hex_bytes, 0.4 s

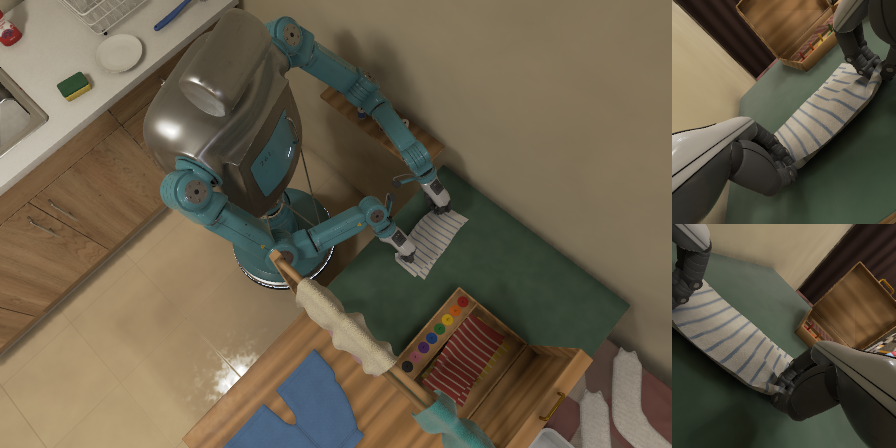R 130 1409 428, 3 100 -3, 74 -5 -67, 0, tips 15 41 123, 21 55 124, 5 55 124. L 238 1410 576, 3 100 -3, -75 4 66, 0, tips 17 -43 122, 21 -57 124, 4 -58 124. Base. Camera 2226, -5 94 35, 100 6 0

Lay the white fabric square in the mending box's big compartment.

7FC82E7997FF8017E3FFF8008008008008008008008008008097D5795800800800FFF7FB7EA7FE800800800800800800800800800
